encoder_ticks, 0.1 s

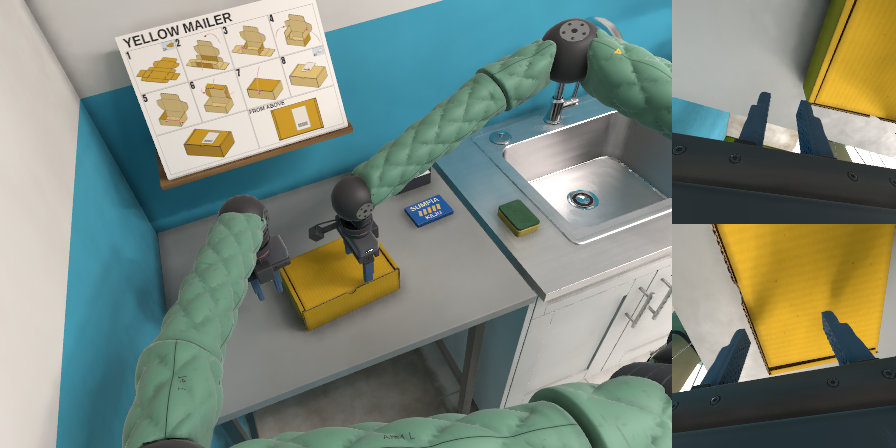R joints 101 -3 -108 88 98 -72 4, 688 302 112, 7 0 -100, 99 -10 7, 78. L joints -52 112 43 108 99 -76 27, 704 510 162, 0 0 -100, -11 -99 0, 29. Torso joints 739. Base. Camera 69 628 956, 64 -29 -71, -52 -84 -12
3200,2017,820,3048,3162,1232,2097,78,1462,3323,2534,3275,3178,1189,2353,29,739,0,0,2048

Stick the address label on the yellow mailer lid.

3265,2073,771,3168,3003,1286,2197,42,1463,3323,2533,3277,3176,1189,2355,29,739,0,0,2048
